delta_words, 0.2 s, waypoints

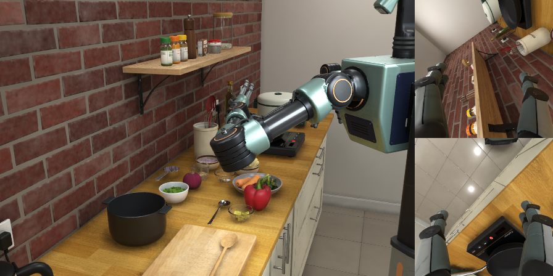R 540 513 1884, 0 100 0, -92 0 -40, 126, tips 0 -75 146, 12 74 147, -12 74 147. L 111 337 1595, 5 -2 100, -57 82 4, 126, tips 0 75 145, 12 -74 147, -12 -74 147. Camera 1615, -1 29 96, 100 2 0

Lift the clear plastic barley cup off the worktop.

R right 0 L left 30 down 31 near 1 tipnear 6 ccw 7 tipright 25
